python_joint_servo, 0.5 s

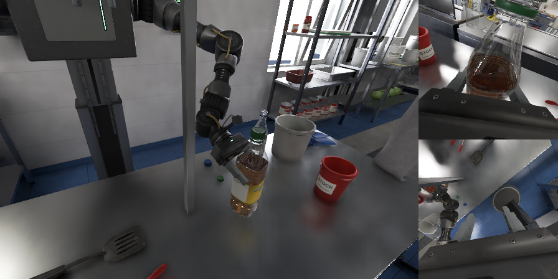R joints 145 -9 -119 86 -53 57 -144, 463 40 546, 0 0 -100, -45 -90 0, 62. L joints 69 36 -115 80 14 -58 -73, 732 337 161, 89 24 -38, 26 -97 0, 75. Torso joints 847. Camera 1050 5 533, -74 43 -52, 48 88 5
right.servo_j([2.532, -0.149, -2.079, 1.497, -0.932, 0.989, -2.521])
right.gripper.move(0.062)
left.servo_j([1.208, 0.631, -2.007, 1.398, 0.241, -1.018, -1.281])
left.gripper.move(0.075)
torso.move(0.847)

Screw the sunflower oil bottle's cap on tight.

right.servo_j([2.531, -0.147, -2.073, 1.501, -0.937, 0.985, -2.504])
left.servo_j([1.352, 0.831, -2.144, 1.786, 0.448, -0.912, -1.557])
left.gripper.move(0.065)
